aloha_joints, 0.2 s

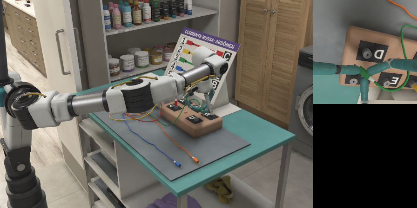R joints 112 45 -105 53 -69 83 114, 738 -324 89, 14 20 -97, 28 93 23, 13, tips 0 -16 166, 10 5 166, -10 5 166. Torso joints 250. Base. Camera -175 -1384 832, 49 75 -44, 83 -56 -4
[1.953, 0.790, -1.828, 0.932, -1.209, 1.447, 1.984, 0.08, 0.000, -0.016, 0.166, 0.010, 0.005, 0.166, -0.010, 0.005, 0.166, 0.250, 0.000, 0.000, 0.000]

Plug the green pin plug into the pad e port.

[1.907, 0.774, -1.779, 0.897, -1.081, 1.358, 2.040, 0.00, 0.000, -0.008, 0.161, 0.000, -0.001, 0.160, 0.001, 0.000, 0.160, 0.251, 0.000, 0.000, 0.000]
